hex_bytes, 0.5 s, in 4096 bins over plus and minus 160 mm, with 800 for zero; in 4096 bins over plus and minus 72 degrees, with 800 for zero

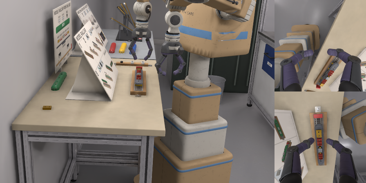R 33 439 1701, 0 100 0, 99 0 -11, 33, tips 0 -25 146, 0 25 146. L 153 442 1426, 0 100 0, -91 0 -41, 35, tips 0 26 130, 0 -25 131. Base. Camera 548, 1 34 94, 100 -4 0

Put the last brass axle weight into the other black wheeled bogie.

8047FD801800800800BD38008008008008008007FB8017FF800800800B9380080080080080080085BAEA66F
